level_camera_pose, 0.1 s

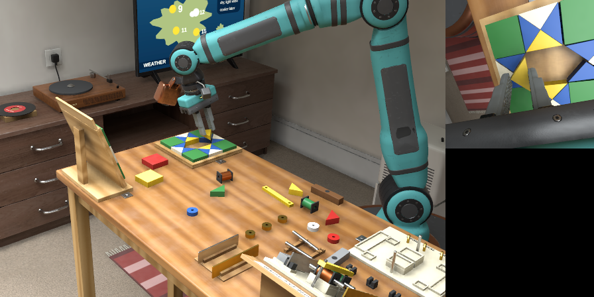R -27 644 1532, 29 96 -1, -74 22 -63, 25. Base. Camera 702, 1 42 91, 100 -3 0
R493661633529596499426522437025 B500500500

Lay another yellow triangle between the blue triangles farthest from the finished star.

R493661633535594495426524437015
